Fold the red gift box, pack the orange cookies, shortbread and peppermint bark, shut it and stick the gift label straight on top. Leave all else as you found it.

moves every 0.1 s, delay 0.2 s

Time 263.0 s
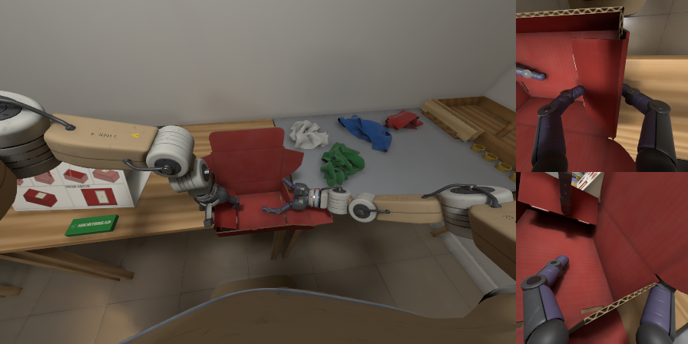C551 R510635335407526527517465592102t500438645i500557647e607578288 L471631318513598517402515489050t500534646i500467647e415537296 E493551

R517486494473495486500t500505501i500502499 L500500498
R511487496474496483500t500505501e498463521
R505488498476497481500i500502499 Lt500499500
R500489500479498481500 Lt500497500i500504500
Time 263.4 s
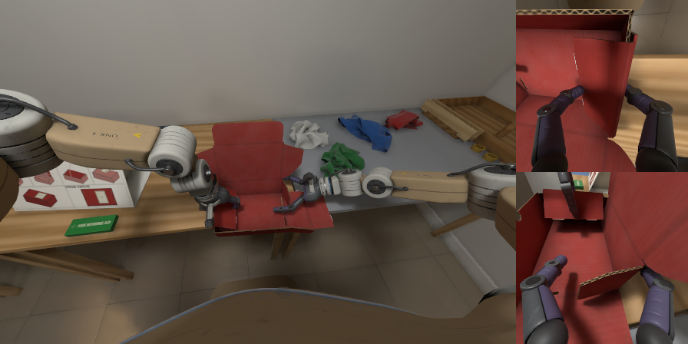C551 R517631332411545508508498600101t500439646i500556647e612566291 L471630317513598518402515489055t500537646i500465646e416537296 E493551

R499491500486499486500 Lt500494499i500509499
hold
Lt500494499i500509499
Lt500494499
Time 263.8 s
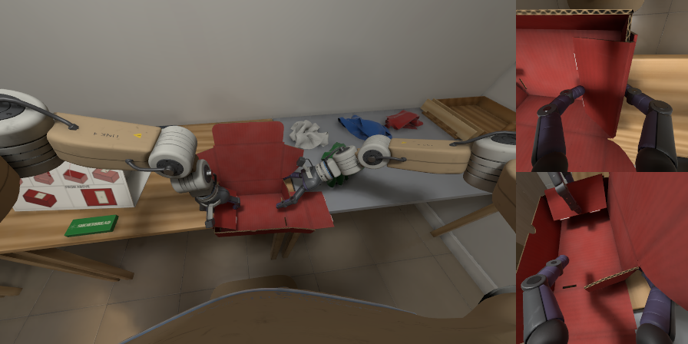C551 R519628332422562493509521597100t500441646i500558647e608555299 L472631317512598518402515489052t500536646i500466646e416537296 E493551

Lt500495499i500506499
Lt500496500i500504500
R498499499 L498499499t500497500i500503500
Lt500498500i500502500
Lt500499500
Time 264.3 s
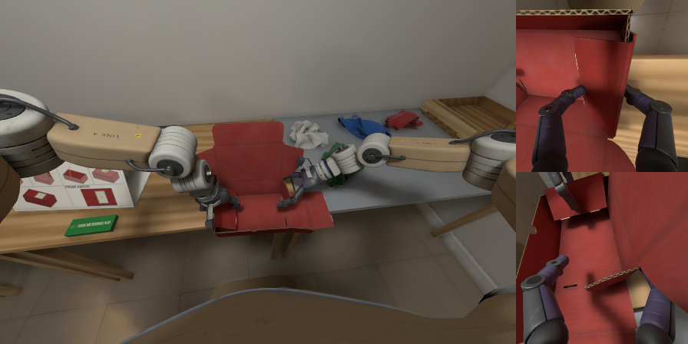C551 R519628332422562493508521597100t500441646i500558647e608555300 L472631317512598518402515489051t500535646i500468646e416537296 E493551

R499499499 Li500502500
hold
Li500501500
Rt500498500i500503500
Rt500487498i500514498
Rt500470490i500530491
Rt500467485i500538484
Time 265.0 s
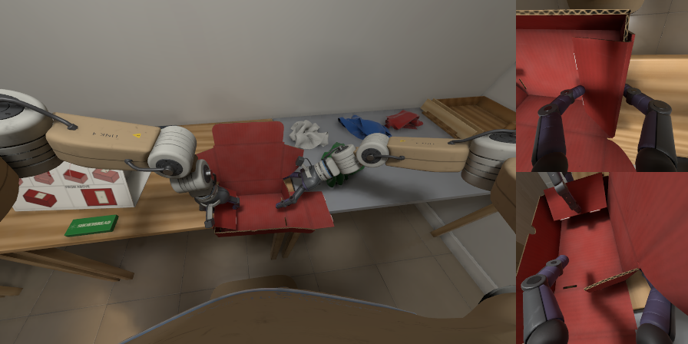C551 R518628332422562493508521597103t500440646i500559647e607555300 L471631317512598518402515489052t500535646i500466647e416537296 E493551

Rt500472484i500532483
Rt500485489
Rt500492493i500508494
Rt500497497
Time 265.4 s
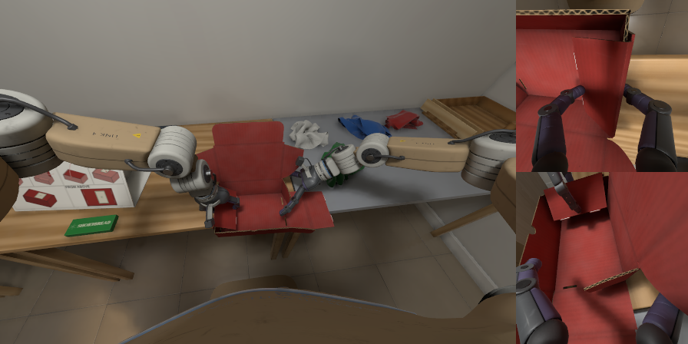C551 R518628332422562493508521597126t500403631i500598632e607555300 L471631317512598518402515489052t500535646i500466647e416537296 E493551

hold
R499498493498498497500
R499497483494494491500 Lt500499500
R500496475493492490500
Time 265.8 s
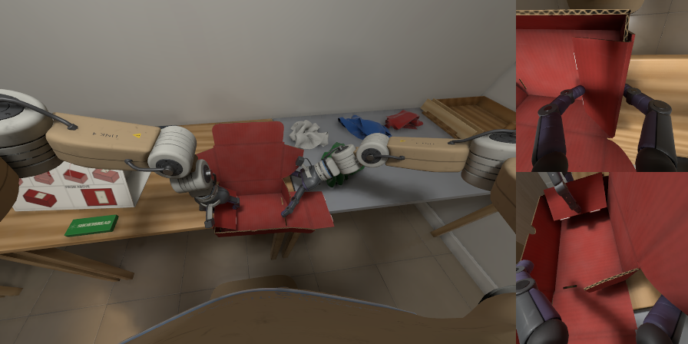C551 R518628332422563493508521597126t500399627i500602629e607555300 L471631317512598518402515489052t500535646i500466647e416537296 E493551

R500496472496494493500
R500500475500496497500
R498503481505498498500
R497507488508499499500
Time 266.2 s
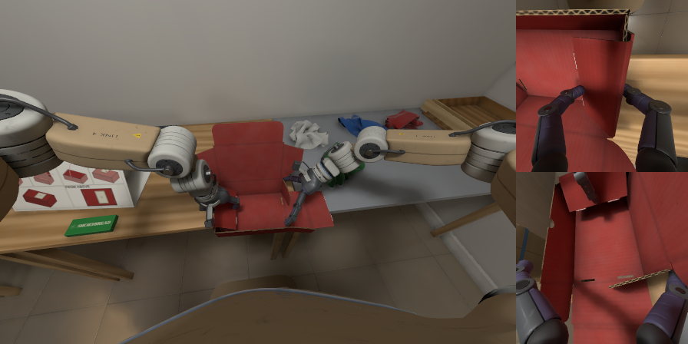C551 R519627322430570483503527596126t500399626i500602629e606551302 L471631317512598518402515489052t500535646i500466647e416537296 E493551

R497509494511499499500 Lt500499500
R497507499510499499500t500505505e501501499
R499502501
R499498503t500502502
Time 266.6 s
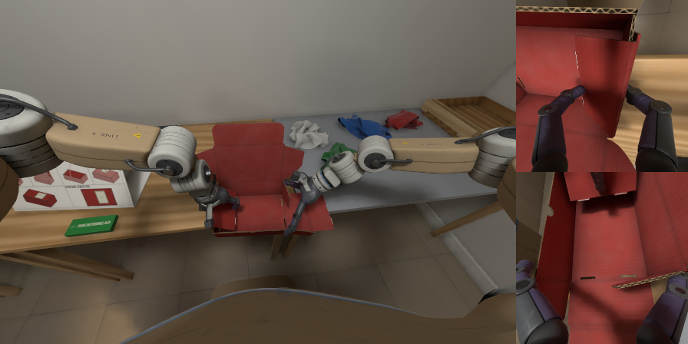C551 R518631319432573491502515599126t500399626i500603628e608553300 L471631317512598518402514489053t500537646i500466647e416537296 E493551

R500497504t500503502i500491507
Rt500509505i500484511
Rt500514508i500477515
Ri500481512
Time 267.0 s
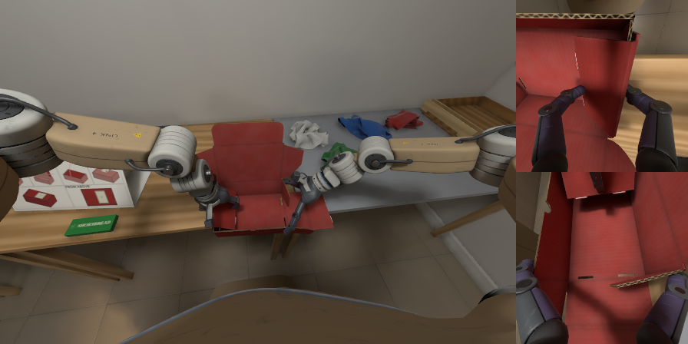C551 R519630320432573492502513599126t500402629i500600630e608552300 L471630317512598518402514489053t500537646i500467647e416537296 E493551

R498499498t500511506i500481510
Rt500508505i500484508
Rt500512508i500483507
Rt500508506i500490503 Lt500496499i500502499
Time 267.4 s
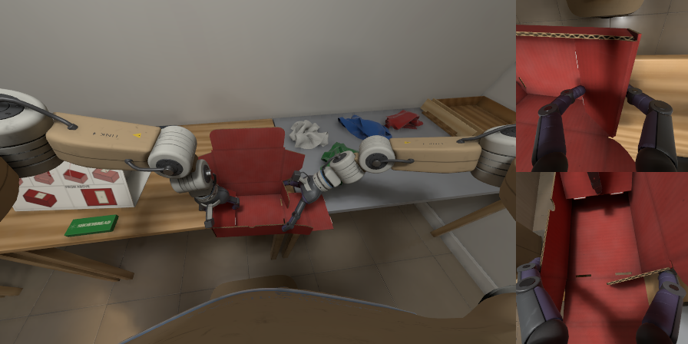C551 R519630321432573493503512599126t500412635i500588638e609552300 L471630317512598518402514489054t500537646i500467647e416537296 E493551

Rt500506505i500495502
Rt500503503i500500499 L500500499500501500500t500494499i500504499
Rt500502502i500502499 L498501499500504503500t500485498i500516497
Rt500502501i500503499 L495502498499507506500t500477495i500528492
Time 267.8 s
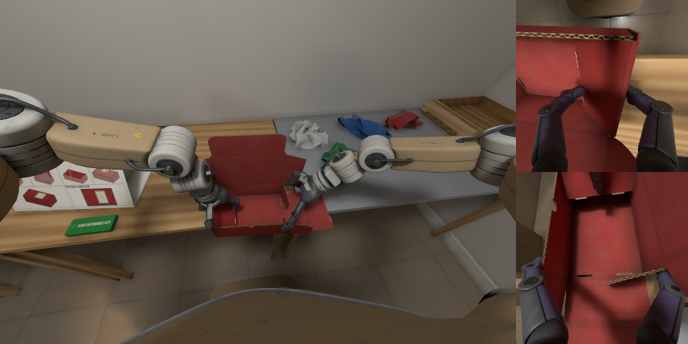C551 R519630321432573492502513599126t500413637i500584639e608552300 L471631317512598518402514489053t500537646i500467646e416537296 E493551

Rt500502501 L495503498499506505500t500478494
Rt500502501i500500501 L497504499500503503500t500476493i500523492
Rt500501501i500499501 L498505499500501502500t500477492i500516495
L498505498500500502500t500479493i500513496
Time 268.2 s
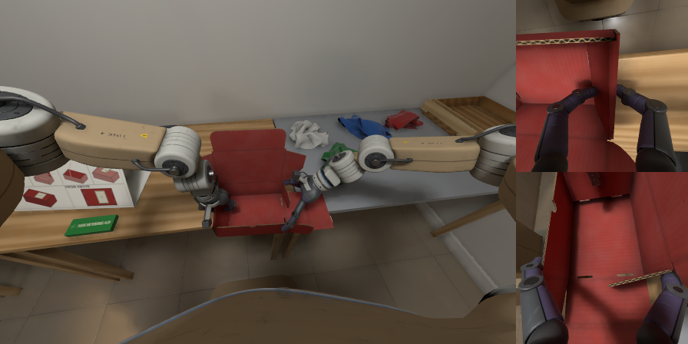C551 R519630321432573492502513599126t500411637i500591636e608552300 L469632317507599516400508496019t500524644i500488641e418536296 E493551

Ri500494503 L498504498t500481494i500513496
Rt500502501i500492504 L498504498500500501500t500483494i500514495
Ri500493504 L498505498500500501500t500483494i500517493
Rt500501500 L497506498500500501500t500483493i500520491
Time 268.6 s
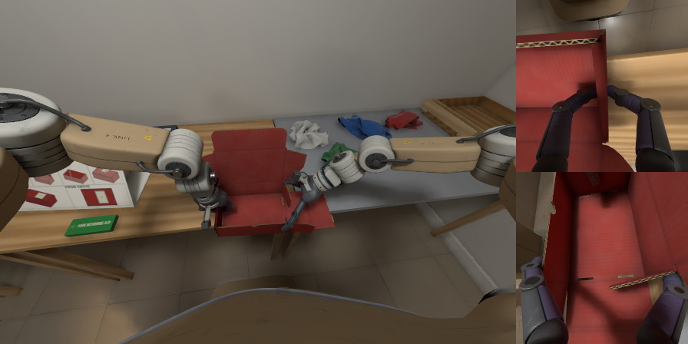C551 R519630321432573492503513599126t500411637i500593634e609552300 L467633317504599516400505496003t500513642i500493641e419537296 E493551

Ri500496503 L496507498500500501500i500521490
Rt500499500 L495508498500499502500t500483492i500524487
L494508498
L493508498499500502500
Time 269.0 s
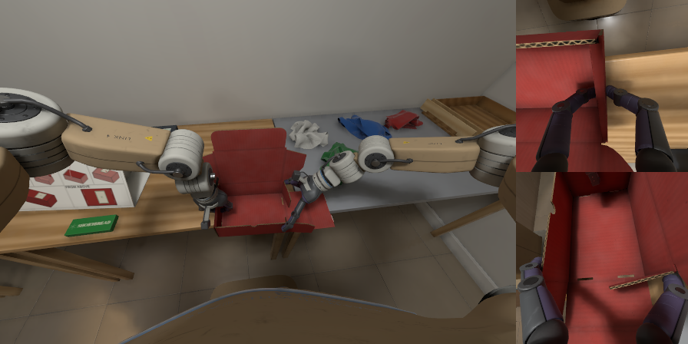C551 R519630321432573492503513599126t500411636i500593634e608552300 L467634317502599516400503496002t500511642i500492642e419537297 E493551

L493508498499500502500
hold
hold
Ri500496502
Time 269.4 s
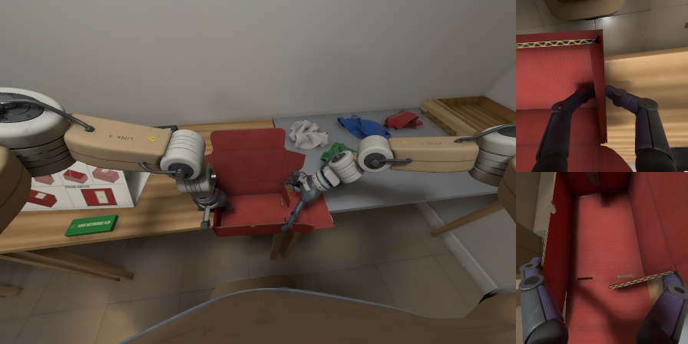C551 R518630321432573492503513599126t500409636i500592635e608552301 L466634317501599516400501495002t500510641i500491641e420537297 E493551

hold
Ri500497502
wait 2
Rt500504502i500492505 Lt500487494i500523488
Rt500505503i500490506 Lt500488495i500522490
Ri500490506 L496507498t500490496i500518492
L497506499t500492497i500516494
Ri500491505 L498506499t500493498i500515495
Lt500494498i500514495
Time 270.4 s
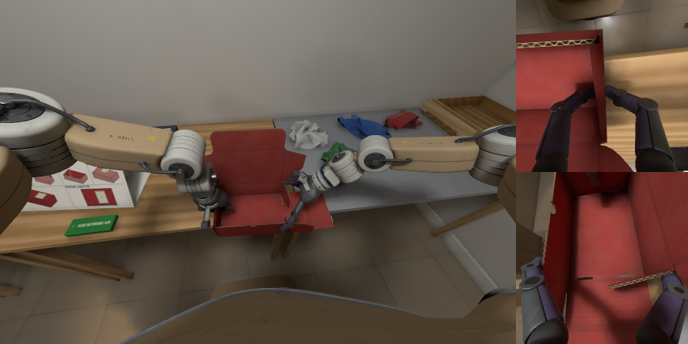C551 R518630321432573492503513599126t500411637i500591635e608552301 L466634317500599516400501495003t500510641i500491641e420537297 E493551

Rt500503501 L498505499t500494498i500513496
Lt500494498i500512496
Lt500495499i500510497
Lt500496499
Li500509497
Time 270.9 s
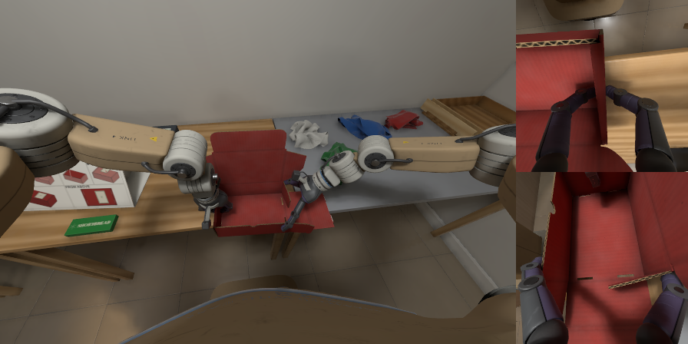C551 R518630321432573492503513599126t500412637i500590636e608552300 L466634317500599516400501495004t500511642i500491642e421537297 E493551

L498501499t500497499i500507498
L498497498i500506499
L498495498t500498499i500505499
L499496499t500496499i500506499
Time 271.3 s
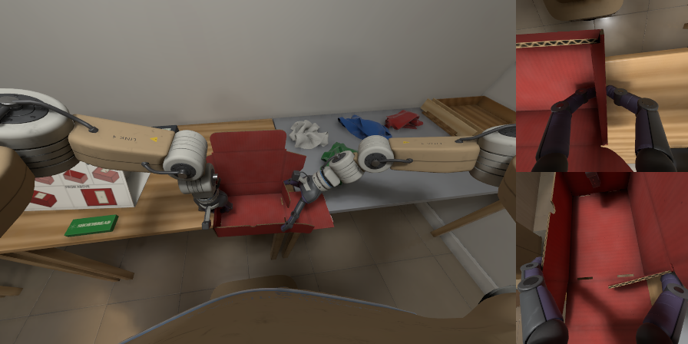C551 R518630321432573492503513599126t500412637i500589636e608552300 L466634317500599516400501495005t500512643i500491642e421537297 E493551

Rt500502502i500491505 Lt500497500i500504499
Lt500498500i500502500
Rt500504503i500489506 Lt500499500i500500501
Lt500500501i500498501
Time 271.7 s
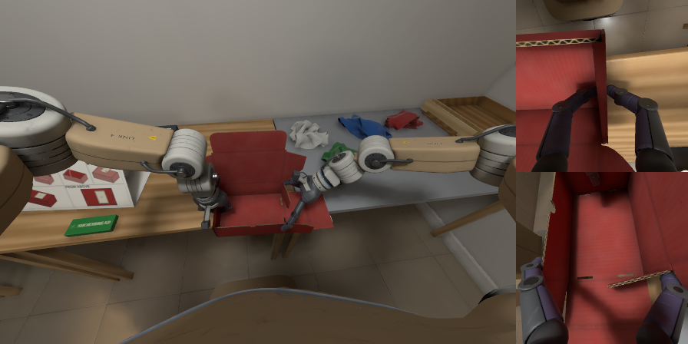C551 R518630321432573492502513599126t500412637i500588637e608552300 L466633317500599516400500495006t500513644i500491643e421537296 E493551

Rt500505503i500490505 Lt500501500i500498501
Rt500505503i500490505 Li500499501
Rt500506503i500489505 Lt500499500i500499501
Rt500507504i500488506 Lt500500501
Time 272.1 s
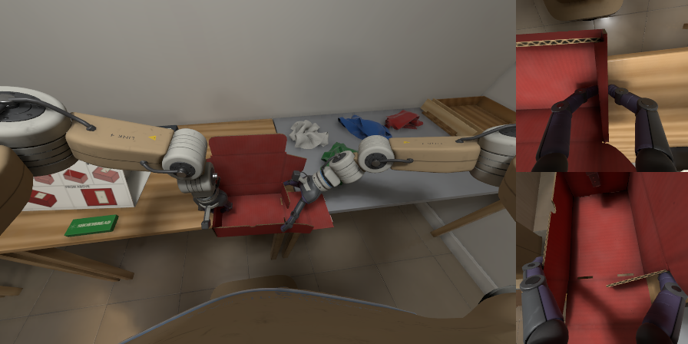C551 R518630321432573492502513599126t500412638i500586638e608552300 L466633317500599516400501495011t500515645i500488645e421537297 E493551

Rt500508504i500487506
Rt500508504i500486506
Rt500509505i500485507 L499498498500500499500t500500499
L498496498500499498500t500501499i500499500
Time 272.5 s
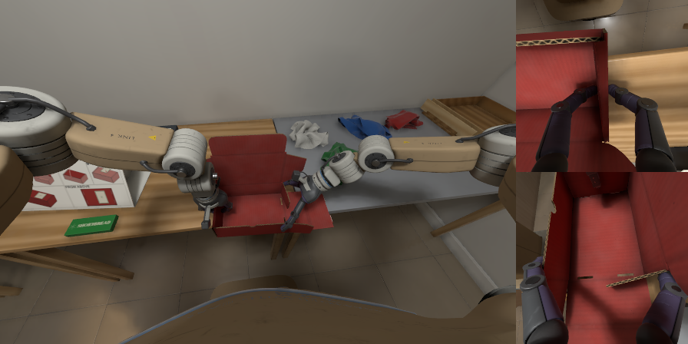C551 R518630321432573492502513599126t500413638i500586638e608552300 L466633317500599516400501495013t500516646i500486646e421537297 E493551

Rt500510504i500483507 Lt500503499i500497500
Lt500503500
Rt500508504i500485507 Lt500501500
Rt500509505i500483507
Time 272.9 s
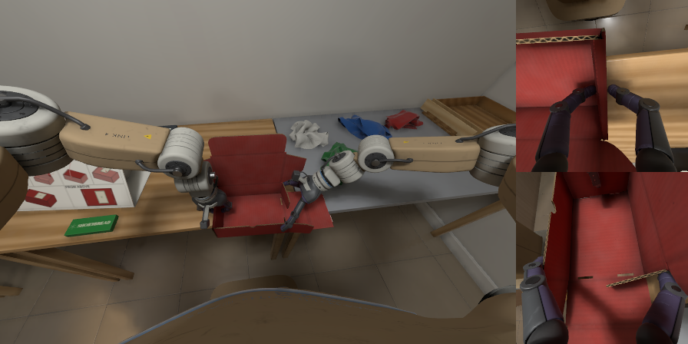C551 R518630321432573492502513599126t500414638i500585638e608552300 L466633317501599516400502494017t500518645i500483647e420536296 E493551

Rt500513507i500477509
Rt500514507 Lt500499501i500499500
Rt500513506i500478508 L498500499501501497500t500497501
Rt500511505i500480508 L497500498501501495500
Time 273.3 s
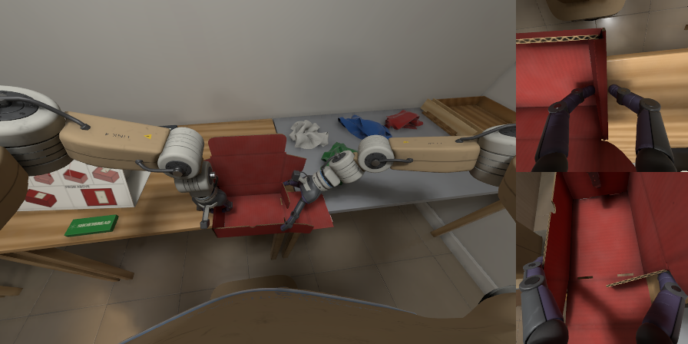C551 R518630321432573492502513599126t500415638i500585639e608552300 L466633317501599516400502494019t500518645i500482646e420536296 E493551

Rt500510505i500481508 L496500498501500494500t500496500
Ri500482508 L497500498500500495500t500495500
Rt500511506i500481508 L497500498500501496500t500495500
Rt500510505i500484507 Lt500495500i500501500
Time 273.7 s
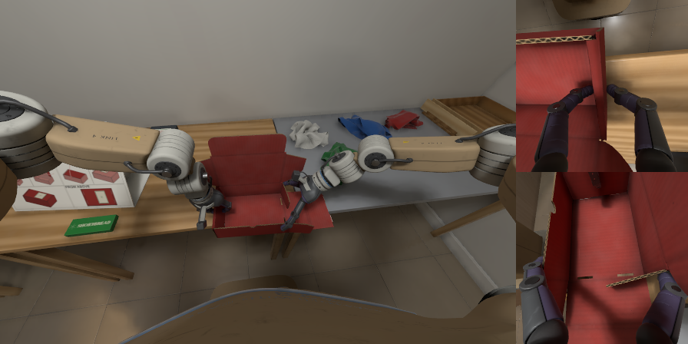C551 R518630321432573492502513599126t500414638i500585639e608552300 L465633317508598517401509495017t500514646i500480647e415537296 E493551

Rt500504502i500493503 L499499499t500497498i500508497
Rt500499500i500501500 Lt500492496i500518494
Rt500497498i500503498 Lt500486492i500526489
Rt500496496i500505497 Li500521491
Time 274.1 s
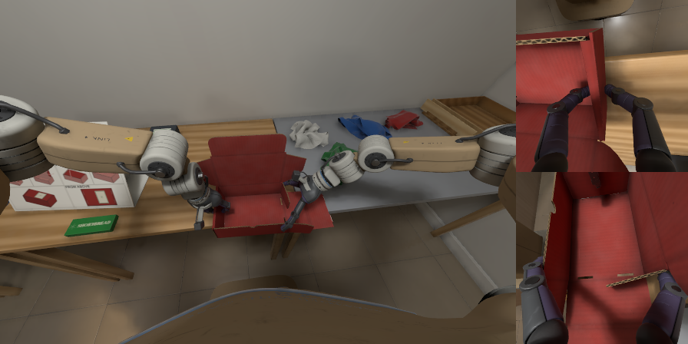C551 R519630321432573492502513599126t500414638i500586638e608552300 L465633317510598516401511496013t500511646i500481646e412538295 E493551

Rt500490491i500511494 Lt500486494i500517493
Rt500489490i500512493
Rt500490492i500511493
Rt500496498i500504498 Li500518492
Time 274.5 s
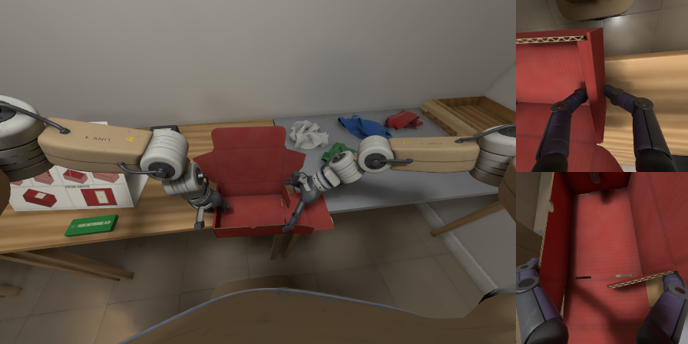C551 R519630321432573492502513599126t500406632i500595633e608552300 L465633316510598516401511496004t500508644i500488645e412538295 E493551

R502496498497500501500t500499500i500499500
R506494498493500501500t500504504i500496503
R514490498490499505500t500512510i500487508
R522486498490497509500t500512510i500487509
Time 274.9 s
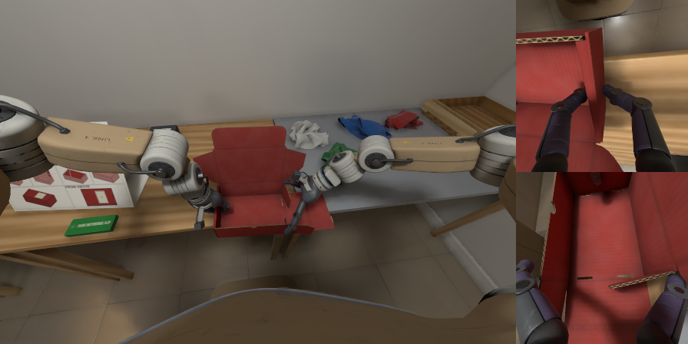C551 R519630320431572490502515599126t500400627i500601630e609552300 L465633317510598516401511496003t500507645i500487645e412538295 E493551

R526484495493497512500t500512510i500488508
R524484490498498513500t500512508i500491506
R516481487504499513500t500513508i500485509
R505477486509500511500t500513506i500486508
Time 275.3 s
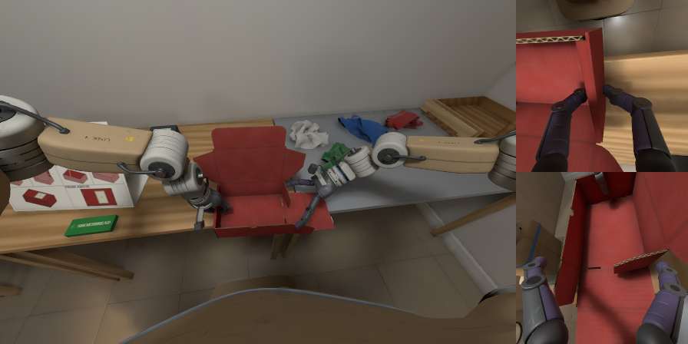C551 R528624319424561480496526596126t500413639i500588638e614551296 L465633316510598516401511496003t500507645i500487645e412538295 E493551

R484476490514501509500i500487505
R464479494516501509500t500507501i500487502e499503500
R448484498512500507500i500488500
R440491501507500504500t500503500i500488500
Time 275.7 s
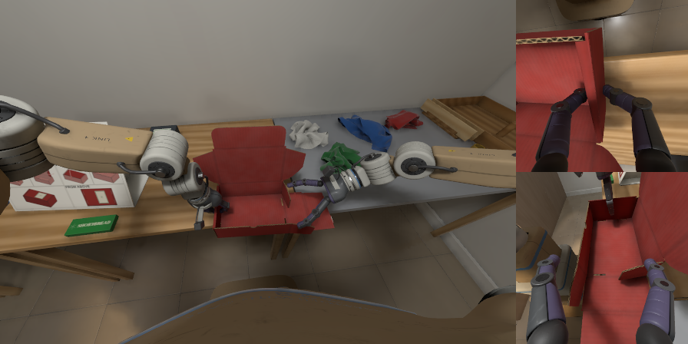C551 R526616315415552489493511599126t500428646i500572646e623551288 L465633317510598516401511496003t500507645i500487645e412538295 E493551

R436496502t500506500i500488500
R436499502501501501500t500510500i500488500
R437500501t500510500i500488500e450513528
R437502501t500509500i500490500e447511525
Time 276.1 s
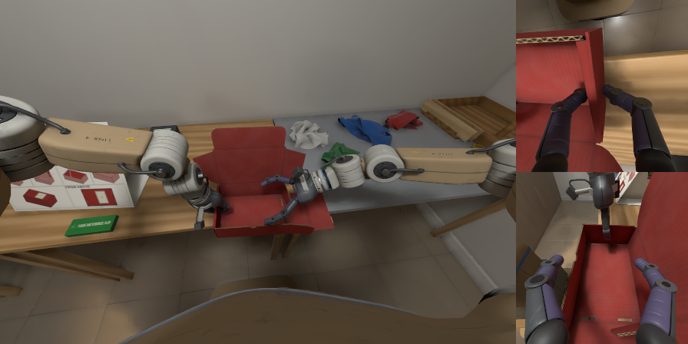C551 R503613316412548493492502600107t500434646i500557647e613555296 L465633317510598516401511496003t500507645i500487645e412538295 E493551

R440504502t500507500i500495500e447511520
R446506502t500507500i500496500e450512514
R457509500t500508500
R470511499t500501500
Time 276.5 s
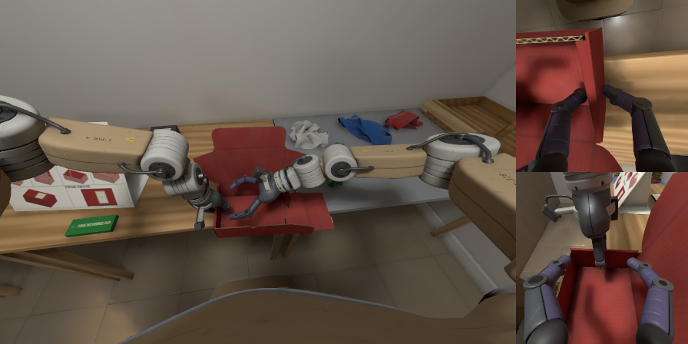C551 R478614317412547493492502600085t500446646i500547647e593560306 L465633317510598516401511496003t500507645i500487645e412538295 E493551

R484508499t500503500i500490500
R494503499t500503500i500499500
Ri500501500
Rt500503500
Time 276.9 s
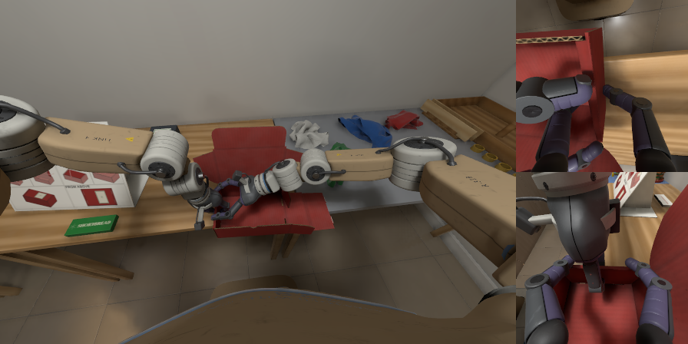C551 R468618317412547493493501600075t500450646i500542647e581565308 L465633316510598516401511496003t500507645i500487645e413538295 E493551

hold
hold
R501499499
L501498499
R501499499
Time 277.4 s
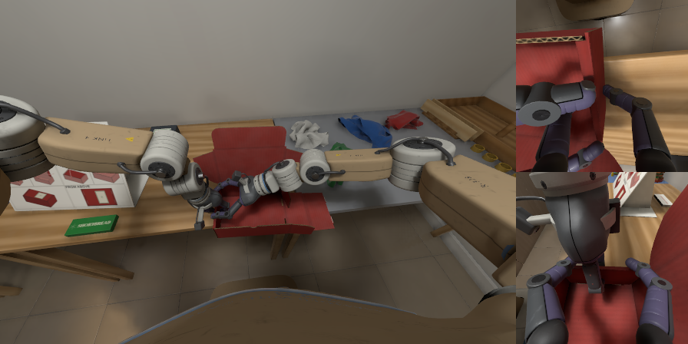C551 R468618317412548493493501600074t500454646i500545647e580565308 L465633316510598516401511496003t500507645i500487645e412538295 E493551

hold
hold
R501502499
R501505498
R501507498
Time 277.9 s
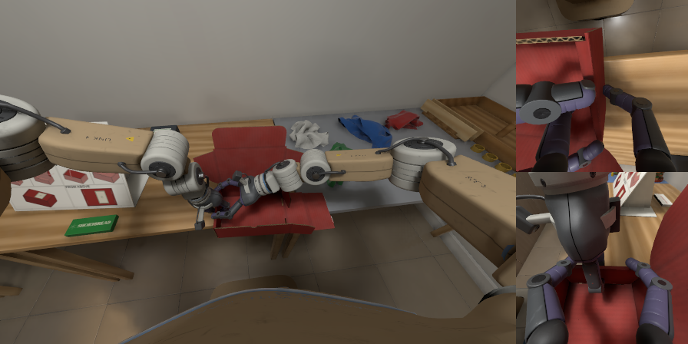C551 R468618317412548493493501600074t500454646i500545647e581565308 L465633317510598516401511496003t500507645i500487645e413538295 E493551

R501507498
R500506499
R501506499 Lt500486493i500520491
R501506499
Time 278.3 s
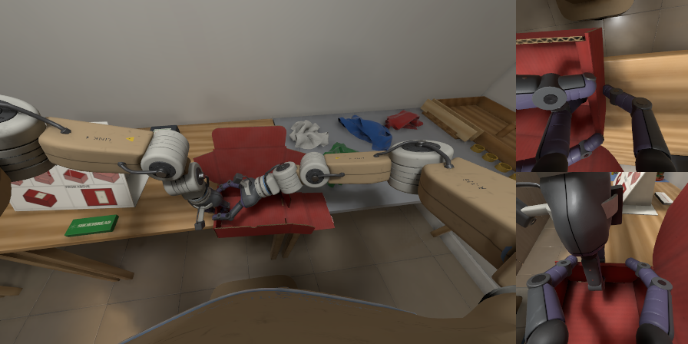C551 R468621317412547493493501600074t500454646i500545647e580566307 L466633316510598516401511496004t500508645i500487645e413538295 E493551

R501506499
R501506499t500501499i500501500
hold
R502506499
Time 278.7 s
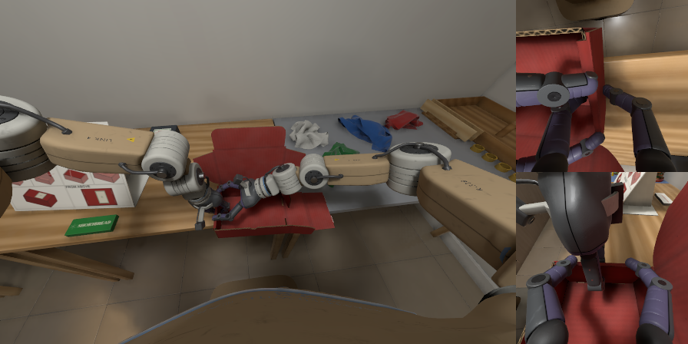C551 R468621317412547493493501600074t500454646i500544646e580567307 L465634317510598516401511496003t500507645i500487645e413538295 E493551

Ri500502501
hold
Rt500502501
hold
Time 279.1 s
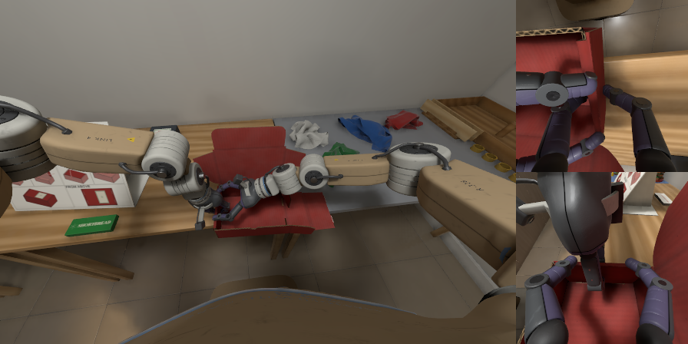C551 R468622317412546493493501600074t500454645i500544646e580567307 L465634317510598516401511496003t500507645i500487646e413538295 E493551

Lt500489495i500515493
Lt500496498i500505498
L499497499t500501500i500499500
Lt500502500i500498500
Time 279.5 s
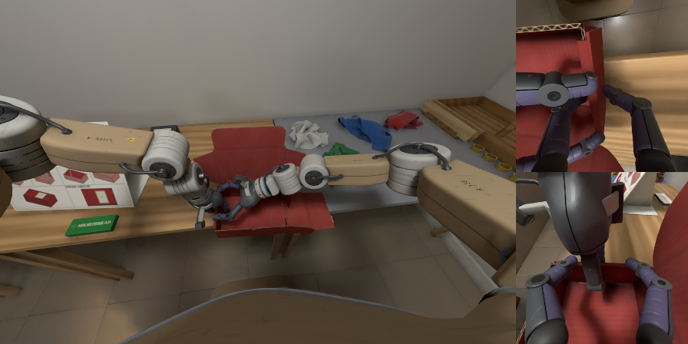C551 R468621317412546494493501600074t500454646i500545647e580567307 L465634317510598516401511496004t500508645i500487646e413538295 E493551

Ri500502500
Rt500502500
hold
R501504499
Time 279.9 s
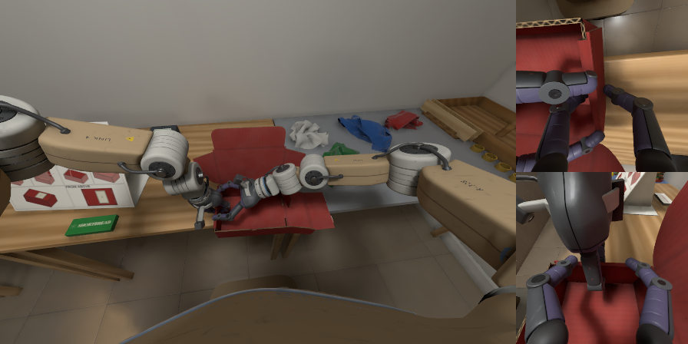C551 R468622317412546494493501600074t500454646i500545647e580567307 L465633317510598517401511496009t500510645i500484646e412538295 E493551

R501503499i500502501
R501504499
R502506499
R502507499 Li500502499
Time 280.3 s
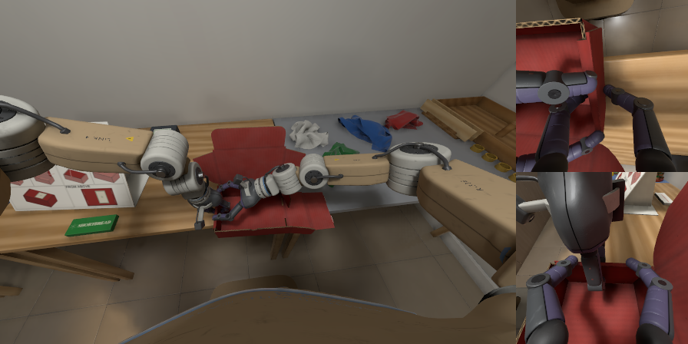C551 R468621317412547493493501600074t500455646i500545647e580567307 L465633317510598516401511496009t500510645i500484646e412538295 E493551

hold
Ri500502500
R502507499
hold
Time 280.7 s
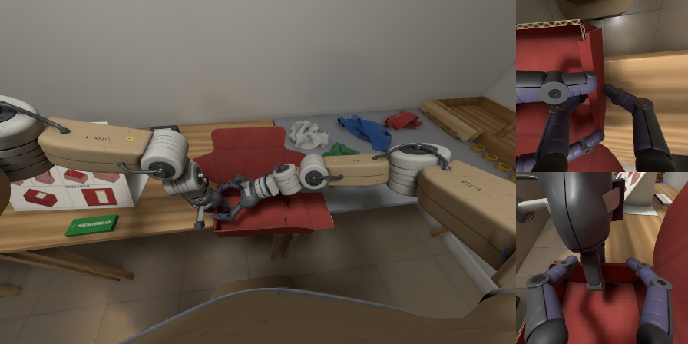C551 R468622317412546494493501600074t500455646i500545647e580568307 L465633317510598516401511496009t500510645i500484646e412538295 E493551

hold
R502503499 Li500502499
R502499499i500501500
R502496499
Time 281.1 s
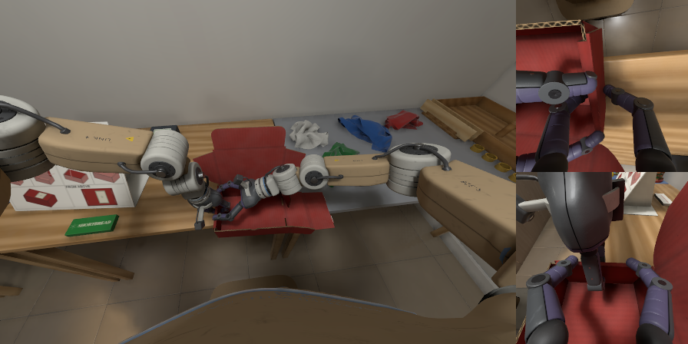C551 R468622317412546494493501600074t500455646i500546647e580568307 L465633317510598516401511496009t500510645i500484646e412538295 E493551

R502495499t500500501
R502496499 Li500503499
Rt500499500
R501500499i500499500
